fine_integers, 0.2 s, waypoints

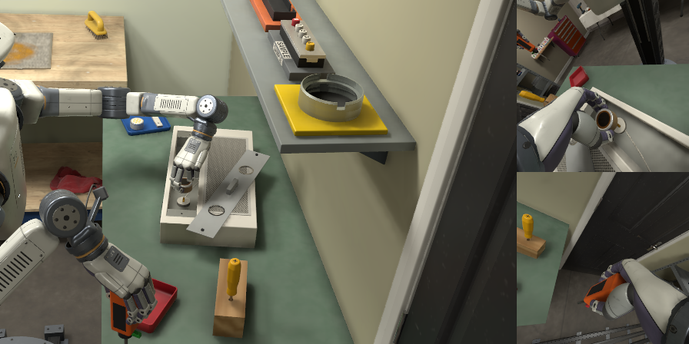R 368 -471 299, 0 0 -100, 91 -42 0, 35, tips 19 22 124, 21 73 126, 4 72 125, -12 70 122, -28 68 109. L 539 150 109, 0 0 -100, 63 78 0, 39, tips 15 -20 124, 24 -74 125, 6 -74 125, -10 -42 56, -22 -42 51. Base. Camera 355 -1291 1179, 22 79 -57, 98 -19 10
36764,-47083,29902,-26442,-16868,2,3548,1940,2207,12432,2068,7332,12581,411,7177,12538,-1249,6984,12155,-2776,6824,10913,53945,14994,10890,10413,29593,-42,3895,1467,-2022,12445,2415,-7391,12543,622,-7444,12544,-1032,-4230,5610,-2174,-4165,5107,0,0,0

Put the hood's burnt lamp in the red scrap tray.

36710,-47082,30021,-26449,-16873,5,2047,1840,5609,11230,2042,5330,12081,427,6087,12213,-1189,6475,12055,-2757,6871,10909,52767,11729,13390,9635,29855,-40,2418,1652,-3870,12053,2299,-6509,12367,619,-6646,12344,-1055,-4263,5596,-2127,-4146,5141,1,25,-1
